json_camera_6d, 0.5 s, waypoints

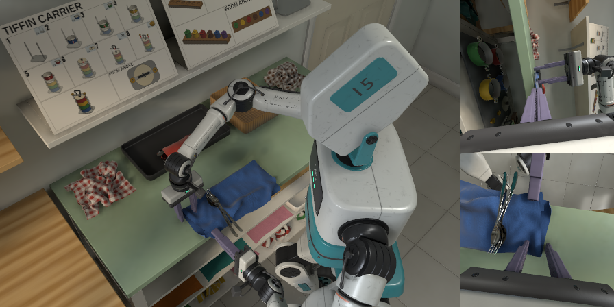R -146 203 1368, 3 65 76, -76 51 -41, 44. L -46 264 1324, -65 -57 51, 1 -67 -74, 3. Base. Camera 1942, 0 -67 -74
{"right": {"position": [-0.146, 0.203, 1.368], "rotation": [0.652, 0.562, -0.509, -0.758, 0.505, -0.412], "gripper": 0.044}, "left": {"position": [-0.046, 0.264, 1.324], "rotation": [-0.759, 0.479, -0.442, 0.008, -0.671, -0.742], "gripper": 0.003}, "base": [0.000, 0.000, 0.000]}

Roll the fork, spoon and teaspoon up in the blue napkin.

{"right": {"position": [-0.143, 0.204, 1.372], "rotation": [0.652, 0.560, -0.512, -0.758, 0.512, -0.405], "gripper": 0.036}, "left": {"position": [-0.047, 0.264, 1.324], "rotation": [-0.759, 0.479, -0.442, 0.008, -0.672, -0.741], "gripper": 0.005}, "base": [0.000, 0.000, 0.000]}
